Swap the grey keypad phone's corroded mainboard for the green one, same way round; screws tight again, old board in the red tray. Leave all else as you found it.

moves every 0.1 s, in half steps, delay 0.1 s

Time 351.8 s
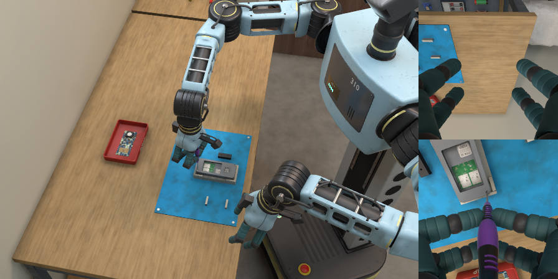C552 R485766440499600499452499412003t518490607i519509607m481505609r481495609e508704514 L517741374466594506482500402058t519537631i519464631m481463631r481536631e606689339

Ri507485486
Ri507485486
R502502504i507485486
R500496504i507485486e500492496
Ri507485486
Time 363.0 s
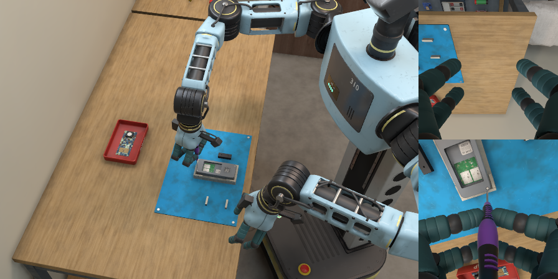C552 R485764441498600500452499412003t518490607i519509608m481505609r481495609e508703514 L517741374466594506482500402058t519537631i519464631m481463631r481536631e606689339

R502510502i507485486
Ri507485486
R500506502i507485486
R502506502i507485486
R502508502i507485486
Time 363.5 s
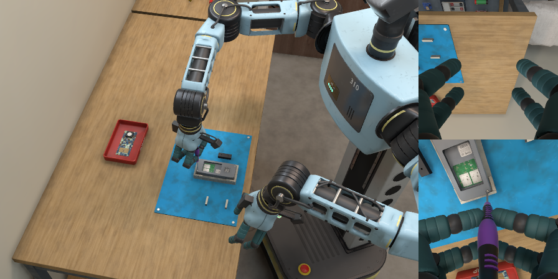C552 R485765440499600499452499412003t518490607i519509608m481505609r481495609e508704514 L517741374466594506482500402058t519537631i519464631m481463631r481536631e606689339

Ri507485486
Ri507485486
Ri507485486
Ri507485486
Ri507485486
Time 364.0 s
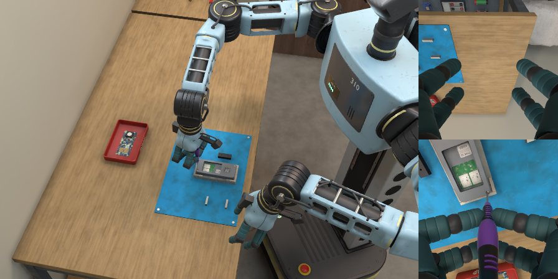C552 R485766440499600499452499412003t518490607i519509607m481505609r481495609e508704514 L517741374466594506482500402058t519537631i519464631m481463631r481536631e606689339

Ri507485486
R500502504i507485486
R500498502i507485486
R500496502i507485486
Ri507485486
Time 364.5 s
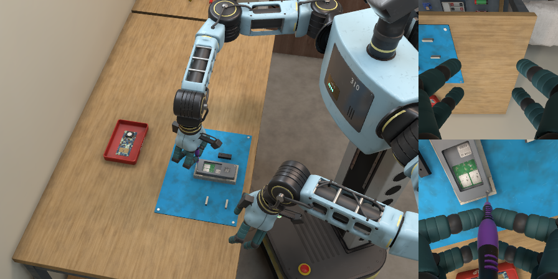C552 R485766440499600499452499412003t518490607i519509607m481505609r481495609e508704514 L517741374466594506482500402058t519537631i519464631m481463631r481536631e606689339

R502500502i507485486
R502504502i508485486
R502506504i508485486
Ri508485486
Ri508485486
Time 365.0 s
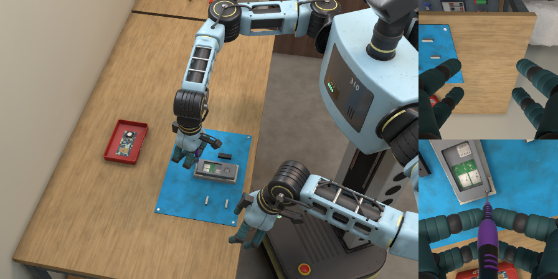C552 R485766440499600499452499412003t518490607i519509607m481505609r481495609e508704514 L517740374465594506482500402058t519537631i519464631m481463631r481536631e606689339

Ri508485486
Ri508485486
Ri508485486
Ri508485486
Ri508485486
Ri508485486
Ri508485486
